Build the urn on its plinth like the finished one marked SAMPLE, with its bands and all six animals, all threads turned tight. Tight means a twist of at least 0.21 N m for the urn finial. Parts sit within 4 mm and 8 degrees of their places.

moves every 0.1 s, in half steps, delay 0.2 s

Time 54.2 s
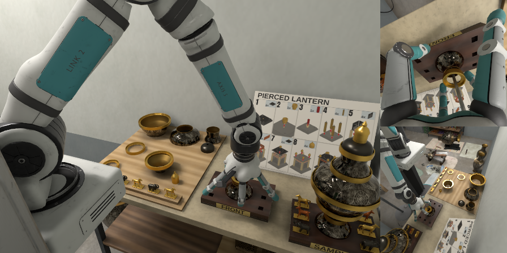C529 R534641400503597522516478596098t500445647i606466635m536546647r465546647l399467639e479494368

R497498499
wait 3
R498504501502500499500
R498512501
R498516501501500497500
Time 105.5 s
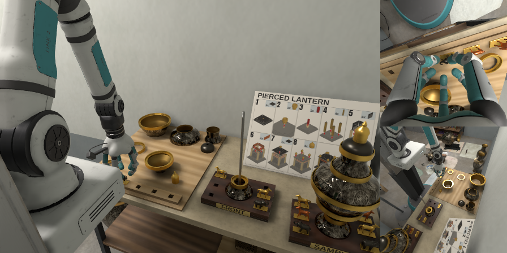C529 R435646429500600500513500599038t500473647i525492647m516522646r484522646l474492647e430487397

R501516497
R501504497
hold
Rt500502500i498501500m499499500r501499500l502501500
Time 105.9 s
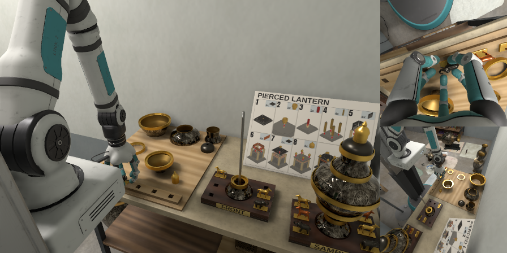C529 R435650430500600500514500599038t500473647i525492647m516522646r484522646l474492647e431490401

Rt500505500i495502500m497496500r503496500l505502500
Rt500509500i492503500m495493500r505493500l509503500
Rt500505500i495501500m494492500r506491500l505502500
Rt500505500i494502500m497496500r503496500l506502500
Rt500504500i500500499m500500499r503496500l505501499
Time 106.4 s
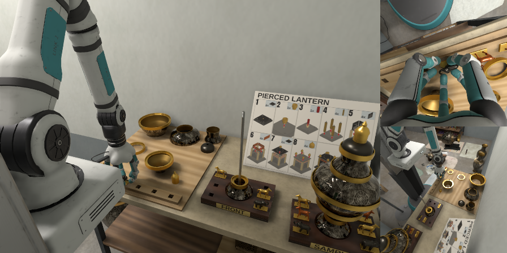C529 R435650430500600500514500599027t500479647i521493647m513518647r487518647l480494647e431490401

Rt500503499i494502497m497495497r502498498l505501498
Rt500502498r502498498l504501497
Rt500503499i492503498m496493498r502497498l504502498
Rt500502499i493503498
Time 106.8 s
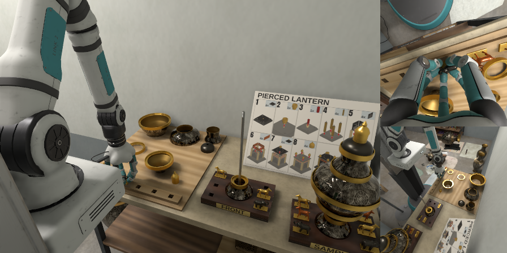C529 R435650430500600500514500599019t500484646i519493647m511516647r491513646l485495646e431490401

hold
hold
R503496496l504501498
R503486496
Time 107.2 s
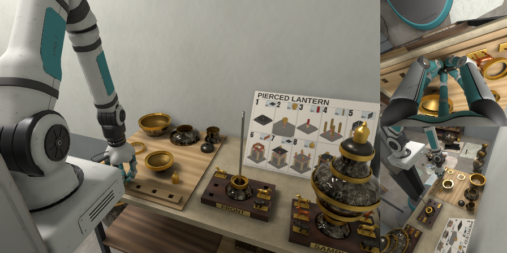C529 R435650430500600500514500599015t500486645i517493647m510516647r492511645l484495646e431490401

R503474496
R501462497
R500460496
R501472497m498495497
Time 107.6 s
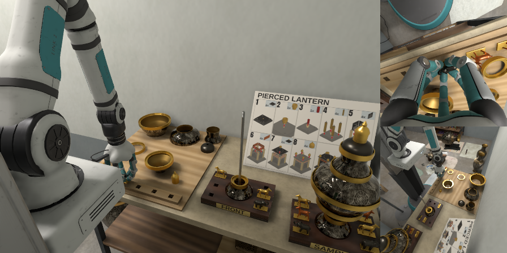C529 R435647430500600500514500599014t500486645i516492647m509515647r492511645l485495646e430487397

hold
hold
hold
hold
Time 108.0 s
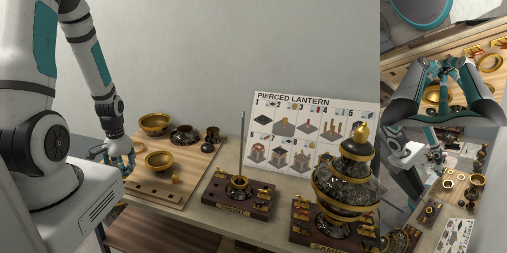C529 R435642429500600500514500599013t500486645i514492646m508515646r492511645l486495645e430484394

R505484496500506500500
R509472496500518500500
R519474493499536498500
R527484492499552498500
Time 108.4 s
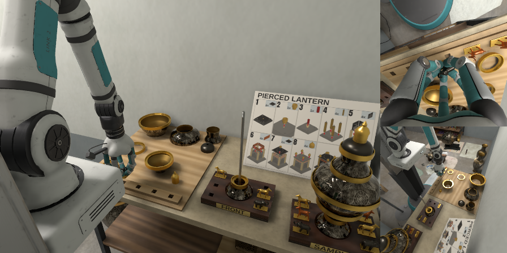C529 R436641429500600500517500599013t500486645i514492646m508515646r492511645l487495645e430483391

R532494489499564498500
R536498487501570497500l502501499
R541500487501570497500
R545500487499570498500
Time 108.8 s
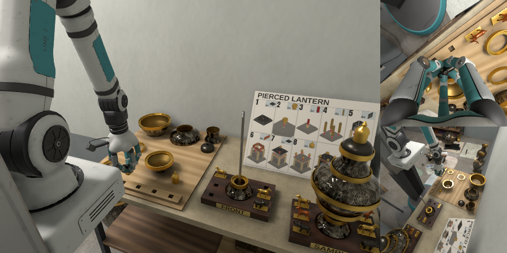C529 R441638428501600499554500584013t500486645i514492646m508515646r492511645l487495645e432482388

R549500486498570496500
R552498484500570496500
R560492482500570496500
R570488480501572497500
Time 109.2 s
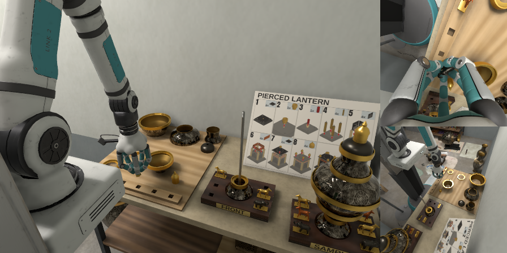C529 R451638425502600498589499546013t500486645i514492646m508515646r492511645l487495645e437482388

R585484478502570495500
R594482473502570495500
R598484473502570495500
R598488473500570496500
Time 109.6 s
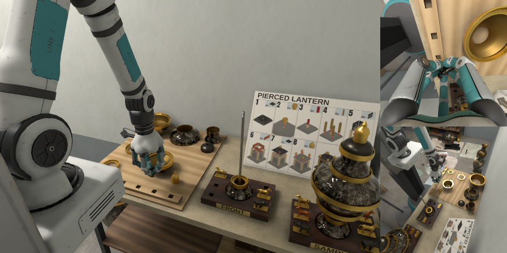C529 R467636421504600497600496495013t500486645i514492646m508515646r492511645l487495645e444482383

R587492474500570496500
R576492477501570493500
R565490483501570493500
R557488484501570493500
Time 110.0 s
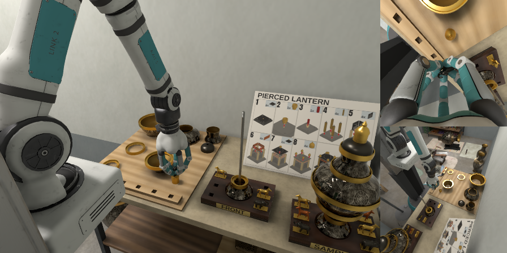C529 R487634416504600496584494445013t500486645i514492646m508515646r492511645l487495645e452483380

R549486486501570493500
R544484486503570492500
R542484487504570494500
R541486489504568494500
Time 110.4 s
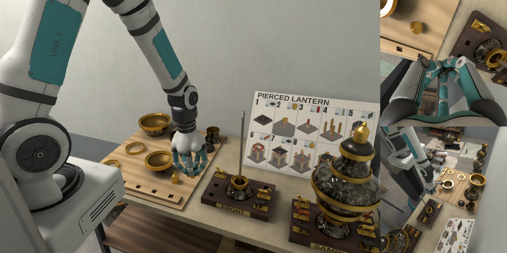C529 R498632413506600494545492411013t500486645i514492646m508515646r492511645l487495645e455483378

R539490488502566495500
R532496489502562495500
R525512492502546495500
R514530496502526495500
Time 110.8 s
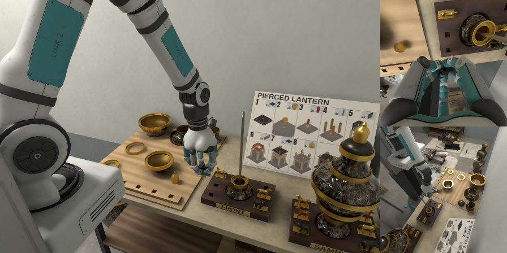C529 R507629411507600493497493400013t500486645i514492646m508515646r492511645l487495645e458484377

R505550497501512497500
R501564497
R499560498
R499546498
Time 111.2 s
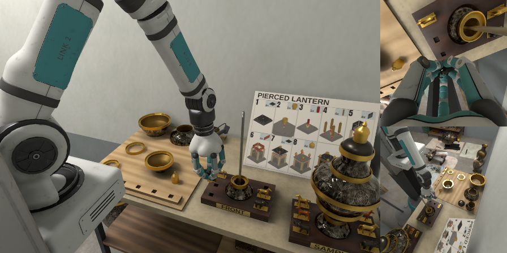C529 R510638410507599493478494403013t500486645i514492646m508515646r492511645l487495645e465490382

R499524498
hold
hold
hold
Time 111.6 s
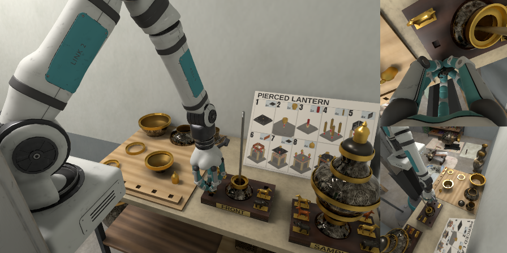C529 R510646410508599493478494403013t500486645i514492646m508515646r492511645l487495645e469494385

hold
hold
hold
R497498499
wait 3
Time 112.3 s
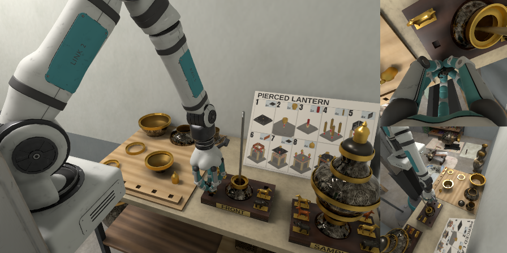C529 R510646410508599493478495403013t500486645i514492646m508515646r492511645l487495645e468493385

R503498492
R507500486501502502500
hold
hold
R499498498
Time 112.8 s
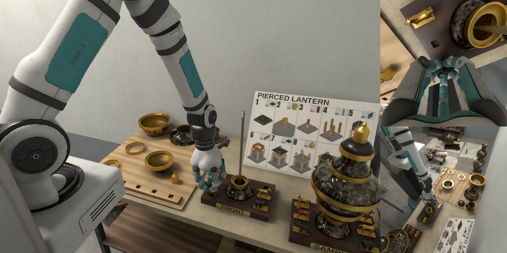C529 R511646408507600493478495403013t500486645i514492646m508515646r492511645l487495645e469494384

hold
R499500498
R499504498502500499500
R499508498
R499510498
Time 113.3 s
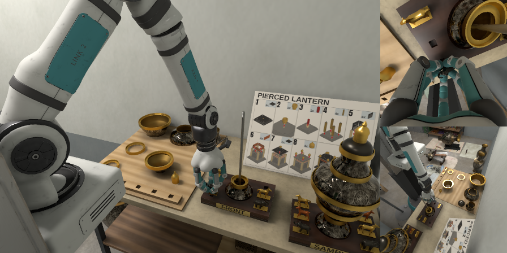C529 R511647408507600493478495403013t500486645i514492646m508515646r492511645l487495645e470494384

R498510501
hold
hold
hold
